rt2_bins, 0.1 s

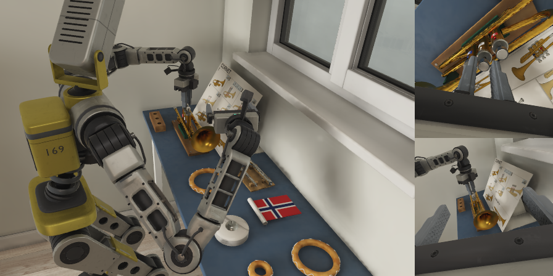R 397 -205 348, 42 91 -7, 91 -42 2, 110. L 486 235 159, 0 0 -100, 89 45 0, 20. Base. Camera -103 -907 763, 45 73 -52, 86 -51 2

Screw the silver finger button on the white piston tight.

0 128 128 128 128 128 128 0 128 128 128 128 128 128 255 128 128 128
